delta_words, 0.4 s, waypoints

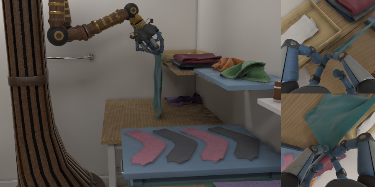R 103 134 1842, 54 81 22, 82 -57 7, 2, tips 0 -10 178, 34 0 132, -2 12 179, -34 0 133. L 84 131 2077, 58 79 -19, 9 -29 -95, 1, tips 0 8 177, 34 0 132, -1 -12 179, -34 0 132. Camera 1282, 0 20 98, 100 1 0

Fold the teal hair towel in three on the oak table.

R left 14 down 34 near 1 tipleft 1 close 2t500506497i500500500m502493496r500500500 L left 14 down 35 near 1 tipleft 1 close 1t500496497i500500500m501507496r500500501
